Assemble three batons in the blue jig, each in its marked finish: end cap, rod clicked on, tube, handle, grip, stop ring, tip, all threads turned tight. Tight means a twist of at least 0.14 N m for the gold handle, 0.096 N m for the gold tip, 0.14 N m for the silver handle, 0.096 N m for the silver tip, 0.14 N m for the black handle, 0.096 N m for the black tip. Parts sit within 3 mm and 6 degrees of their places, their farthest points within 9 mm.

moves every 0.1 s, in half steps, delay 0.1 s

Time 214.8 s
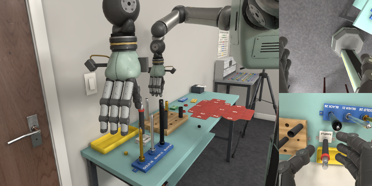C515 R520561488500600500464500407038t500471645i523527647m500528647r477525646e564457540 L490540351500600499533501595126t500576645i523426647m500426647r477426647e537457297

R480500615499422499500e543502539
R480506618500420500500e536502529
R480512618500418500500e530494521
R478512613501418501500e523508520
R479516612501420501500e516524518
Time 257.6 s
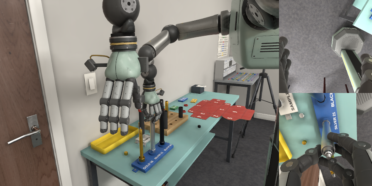C515 R508589454500600500563500422012t500489643i523512647m500519647r477491639e543488512 L490540351500600499533501595126t500576645i523426647m500426647r477426647e537456297

R501498504501546501500e496486493
R501496504501546501500
R501496504501544501500
R503496506500546503500
R503496506500546503500e500494503
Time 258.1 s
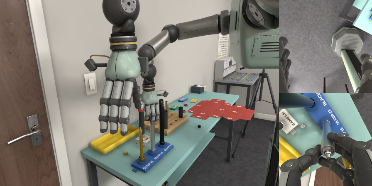C515 R508589455500600500524500403012t500489644i523512647m500519647r477491639e543488513 L490540351500600499533501595126t500576645i523426647m500426647r477426647e537456298

R503496506501544501500e496482496
R503496503501544501500
R504496504500546500500
R503498506500548500500e503504503
R503496506501546501500e496488493
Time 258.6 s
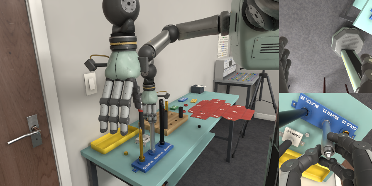C515 R508589456501600500481500402012t500489644i523512646m500519647r477491639e543487514 L490540351500600499533501595126t500576645i523426647m500426647r477426647e537457297

R504496504501544501500
R504496504501534501500
R503498500500492500500
R503498500500480500500t500526485
hold
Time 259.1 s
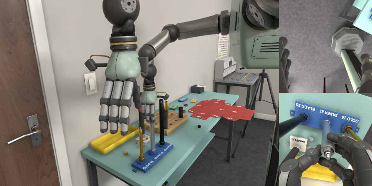C515 R508589456501600500469500405012t500489644i523512646m500519647r477491639e543487514 L490540351500600499533501595126t500576645i523426647m500426647r477426647e537457297

R503498503
hold
Rt500520490i500483493m500481493
Rt500507497i500494498m500493498
R503498500500502500500t500499500i500501500m500501500
Rr500501500
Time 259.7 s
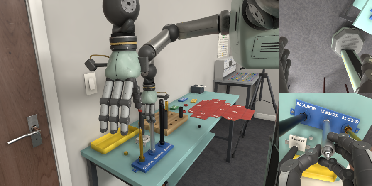C515 R508589456501600500468500405015t500487644i523512647m500520647r477491639e543487514 L490540351500600499533501595126t500576645i523426647m500426647r477426647e537457298

Rt500500499i500501500m500501500r500502500
R504500501501498501500i500501500
Rt500498500i500503500m500502500r500504501
Rt500493500i500508499m500506499r500513503
R501496501t500487500i500512499m500510499r500523506
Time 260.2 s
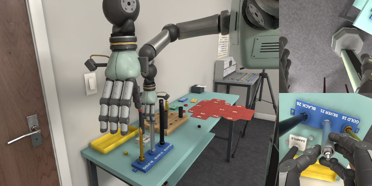C515 R508589456500600500469500405021t500484644i523516647m500523647r477496640e543487514 L490540351500600499533501595126t500576645i523426647m500426647r477426647e537457298

R501484501t500485501i500513500m500510500r500525506
R503466503500496500500t500491500i500507500m500506500r500522504e499472501
R504438504500488500500t500496500m500501500r500514502e496438501
R507414513500482500500t500499500m500498500e503408508
R519408544499474499500m500497500e523398537
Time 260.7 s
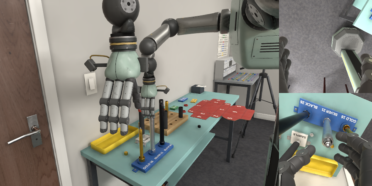C515 R508576458500600500476500403041t500472645i523527646m500531647r477524646e544474515 L490540351500600499533501595126t500576645i523426647m500426647r477426647e537457297

R532418579499466499500m500497500
R543442613499460499500m500497500
R548466634499458499500m500497500r500501500
R550486640500458500500e585478593
R550498637500460500500e588486581
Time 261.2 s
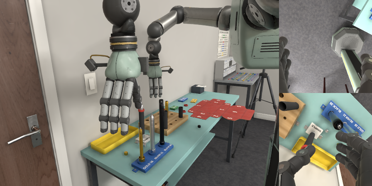C515 R519563488500600500513500401037t500472645i523527646m500527647r477526646e563459539 L490540352500600499533501595126t500576645i523426647m500426647r477426647e537456298

R549506635501458499500e591500576
R550512637501458499500e595516572
R550518637500458500500e595518560
R550524637500458500500e592514549
R550530637500456500500e585524539
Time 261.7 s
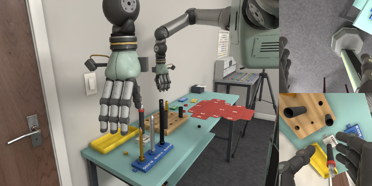C515 R531567525500600500550500413037t500472645i523527646m500526647r477526646e590462558 L490540351500600499533501595126t500576645i523426647m500426647r477426647e537457297

R549534633500456500500e578536532
R546544624500460500500e568540525
R540552610501462501500e551546517
R530560583503470500500e527544510
R520560554503478500500
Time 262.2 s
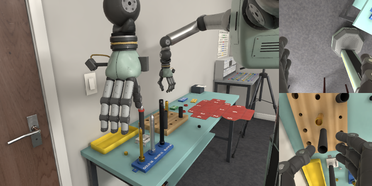C515 R542580557501600500576499436037t500472645i523527646m500526647r477526646e607473565 L490540352500600499533501595126t500576645i523426647m500426647r477426647e537456297

R510546527500486500500
R504528510
R503512500501498501500
R503502497
hold
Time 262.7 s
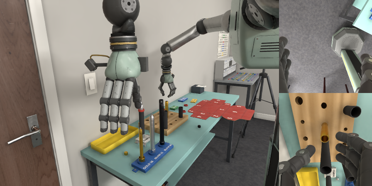C515 R544588561501600500581500441037t500472645i523527646m500526647r477526646e607476565 L490540351500600499533501595126t500576645i523426647m500426647r477426647e537456298

hold
hold
hold
R499498499
hold
R500498497
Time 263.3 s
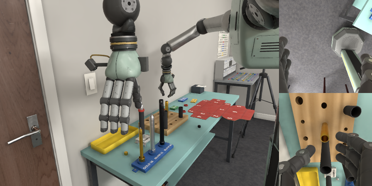C515 R543588561500600500581500441037t500472645i523527646m500526647r477526646e606476565 L490540351500600499533501595126t500576645i523426647m500426647r477426647e537456298

hold
hold
hold
R503506500
R503514500
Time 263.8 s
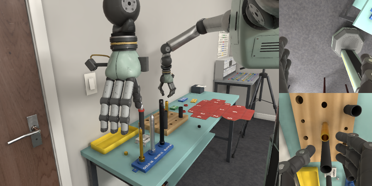C515 R543589561500600500581500441037t500472645i523527646m500526647r477526646e606476564 L490540351500600499533501595126t500576645i523426647m500426647r477426647e537456298

R504524499
R504532499e490526499
R504540501e491530497
R504544501
R501542499
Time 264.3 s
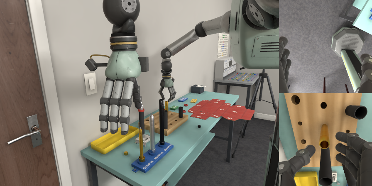C515 R543598561501600500581500441037t500472645i523527646m500526647r477526646e604482564 L490540351500600499533501595126t500576645i523426647m500426647r477426647e537457298

R501538499
R503526500
R503516500
R503506500
hold
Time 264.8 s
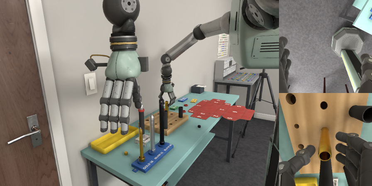C515 R543605561500600500581500441037t500472645i523527646m500526647r477526646e601485563 L490540351500600499533501595126t500576645i523426647m500426647r477426647e537457297

hold
R501498499
Rt500508500m500492500
Rm500483497
Rm500483496
Rm500483495
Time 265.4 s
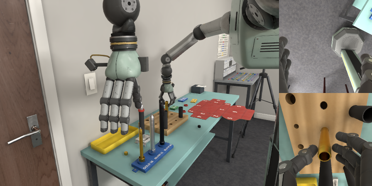C515 R543605561500600500581500441020t500477645i523527646m500515645r477526646e601485563 L490540351500600499533501595126t500576645i523426647m500426647r477426647e537457298

Rt500505500m500483494
Rt500509499m500482492
Rt500513498m500481490
Rt500518496
Rt500521494
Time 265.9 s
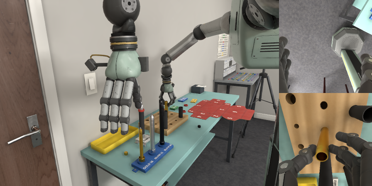C515 R543605561500600500581500441018t500477646i523527646m500513645r477526646e601485563 L490540351500600499533501595126t500576645i523426647m500426647r477426647e537457298

Rt500524492m500481491
hold
hold
hold
R503488500500498500500
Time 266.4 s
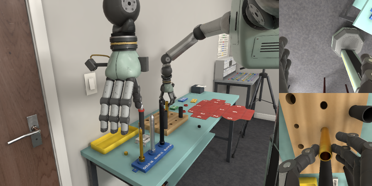C515 R543605561500600500581500441017t500481646i523527646m500516646r477526646e601485563 L490540351500600499533501595126t500576645i523426647m500426647r477426647e537457298

R503472497500494500500
R503448491500488500500
R507426479500480500500
R517418449500464500500
R525422421500450500500
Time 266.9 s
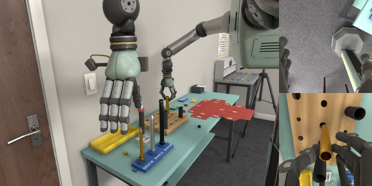C515 R545590555500600500590500456017t500482646i523527646m500517646r477526646e608479565 L490540352500600499533501595126t500576645i523426647m500426647r477426647e537457297

R529430405500444500500e516470501
R529438397499442499500e499474499
R528444392499442499500e484476496
R525450390499442499500
R518454388499442499500
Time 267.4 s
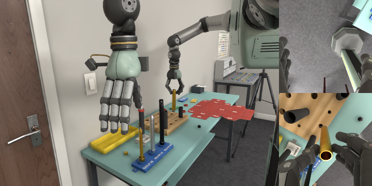C515 R552574527500600500600500509017t500482646i523527646m500517646r477526646e608472565 L490540351500600499533501595126t500576645i523426647m500426647r477426647e537456298

R515454385499440499500
R506452385500440500500e415466472
R498454385500442500500e398460458
R484456386499442499500e386452441
R471456387499442499500e386438427
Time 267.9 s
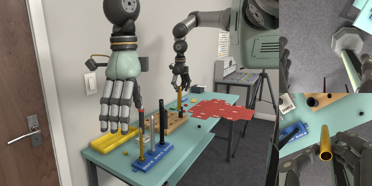C515 R552561493500600501576499565017t500482646i523527646m500517646r477526646e584462555 L490540351500600499533501595126t500576645i523426647m500426647r477426647e537457298

R460458393499442499500e395442419
R451460398499442499500e409456416
R439460403497442500500e422464414
R429462410499442501500
R419464417499442501500
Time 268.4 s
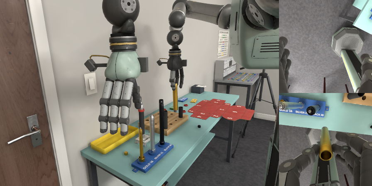C515 R537551468500600501535499594017t500482646i523527646m500517646r477526646e559449531 L490540351500600499533501595126t500576645i523426647m500426647r477426647e537456298

R415470424497442500500
R410474428497442500500
R406476433500442500500
R408482437500446500500
R415490444499452501500e471492412
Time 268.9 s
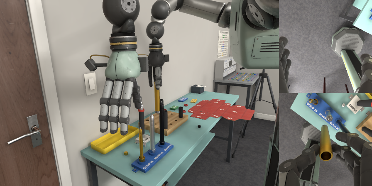C515 R512545448501600501482500598017t500482646i523527646m500517646r477526646e547445507 L490540351500600499533501595126t500576645i523426647m500426647r477426647e537456298

R428504457499462501500e477500424
R445514468499474501500
R467518482499484501500
R484516493500492503500
R496508499
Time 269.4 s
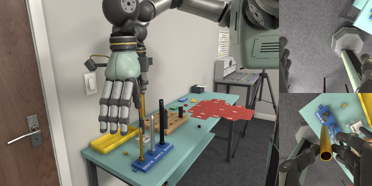C515 R498549439501600500460500592017t500482646i523527646m500517646r477526646e542447493 L490540351500600499533501595126t500576645i523426647m500426647r477426647e537456298

R503500500499500501500
hold
hold
hold
hold
R504498504
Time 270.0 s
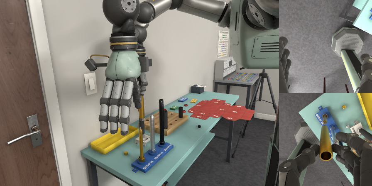C515 R498549439500600500460500592017t500482646i523527646m500517646r477526646e542447493 L490540351500600499533501595126t500576645i523426647m500426647r477426647e537456298

R506498506
R506498503
hold
hold
hold
